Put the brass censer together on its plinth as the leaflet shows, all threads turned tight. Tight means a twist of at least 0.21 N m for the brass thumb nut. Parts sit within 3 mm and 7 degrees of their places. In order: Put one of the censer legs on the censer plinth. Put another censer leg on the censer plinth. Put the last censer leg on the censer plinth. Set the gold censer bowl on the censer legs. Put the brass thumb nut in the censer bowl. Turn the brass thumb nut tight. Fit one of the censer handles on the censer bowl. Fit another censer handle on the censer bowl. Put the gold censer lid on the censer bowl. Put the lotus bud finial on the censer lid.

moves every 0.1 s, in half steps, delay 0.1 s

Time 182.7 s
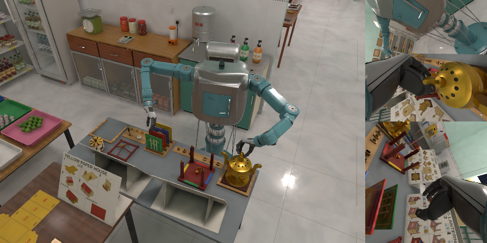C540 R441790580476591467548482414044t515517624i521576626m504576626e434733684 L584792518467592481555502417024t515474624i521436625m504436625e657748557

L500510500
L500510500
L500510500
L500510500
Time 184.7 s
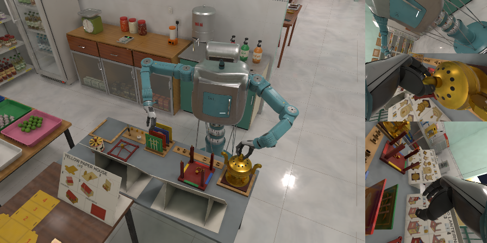C540 R441790580476591467548482414044t515517624i521576626m504576626e434733684 L584795518467592480555502417024t515474624i521436625m504436625e657750557

Lt500501500i500499500m500499500
Lt500502500i500498500m500498500
Lt500502500i500497500m500497500
Lt500506500i500493500m500492500
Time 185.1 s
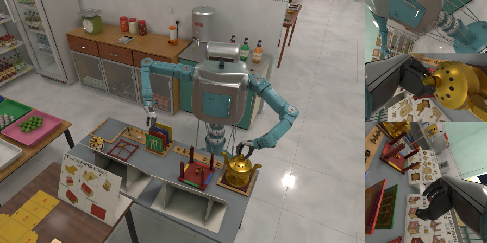C540 R441790580476591467548482414044t515517624i521576626m504576626e434733684 L585796518467592480555502417028t515477624i521434625m504434625e657750558

Li500492500m500492500
Lt500503500
hold
Lm500499500
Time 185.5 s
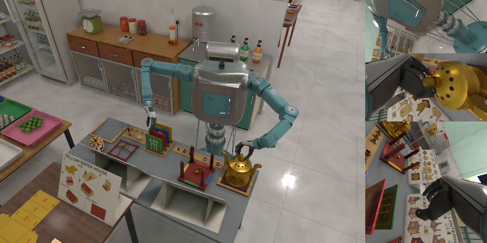C540 R441790580476591467548482414044t515517624i521576626m504576626e434733684 L584796518467592480555502417041t515482624i521427625m504426625e657750557

Li500499500
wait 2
L500498500
L500486500
L500474500
L500460500
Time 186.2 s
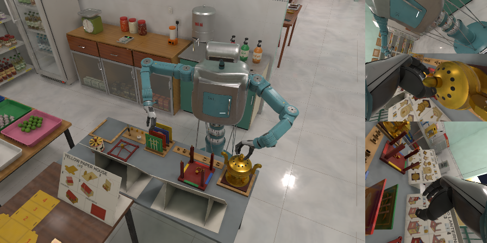C540 R441790580476591467548482414044t515517624i521576626m504576626e434733684 L584794518467592481555502417042t515482624i521425625m504425625e657750557

L504452503502498500500
L518454511502488500500
L541462525502476500500t500503500i500497500m500496500
L570472546504462503500t500509500i500491500m500491500
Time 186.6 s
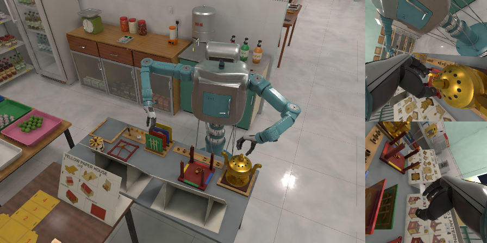C540 R441790579476591467548482414044t515517624i521576626m504576626e434733685 L587785519468592479560503420042t515482624i521425625m504425625e659747558

L591478561505452505500t500510500i500490500m500490500
L606484572505446505500
L610486574505448505500
L604488571503458505500
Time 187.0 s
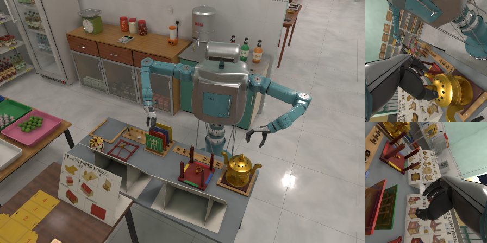C540 R441790580476591467548482414044t515517624i521576626m504576626e434733684 L607781532474592471584507446061t515491625i521415625m504415625e681741578

L593490562503468505500
L572492546504480503500e527458596
L548494530502490502500
L524496514
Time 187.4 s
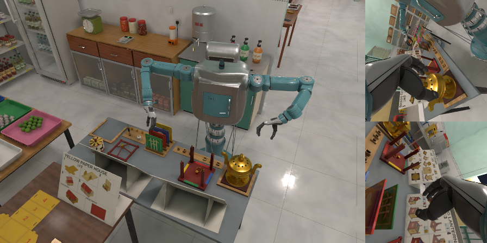C540 R441790580476591467548482414044t515517624i521576626m504576626e434733685 L624779544478592468593510465062t515492624i521415625m504415625e693728605

hold
hold
hold
hold
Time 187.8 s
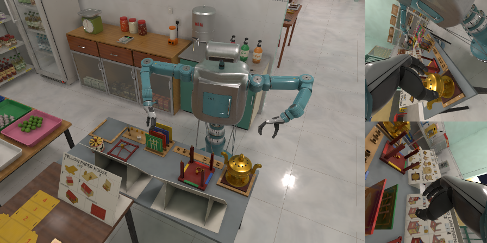C540 R441790580476591467548482414044t515517624i521576626m504576626e434733685 L626778545478592468593510465062t515492624i521415625m504415625e694727609

hold
hold
hold
hold
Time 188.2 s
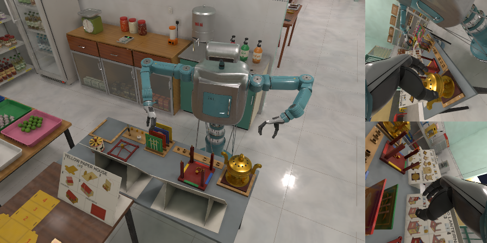C540 R441790580476591467548482414044t515517624i521576626m504576626e434733685 L626778545478592468593510465062t515492624i521415625m504415625e694727609

hold
hold
hold
hold
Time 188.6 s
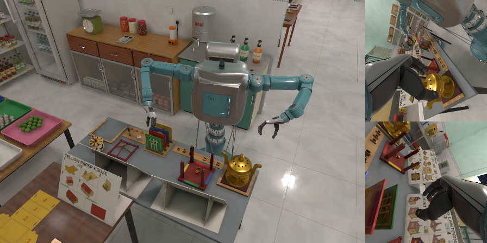C540 R441790580476591467548482414044t515517624i521576626m504576626e434733685 L626778545478592468593510465062t515492624i521415625m504415625e694727609

done
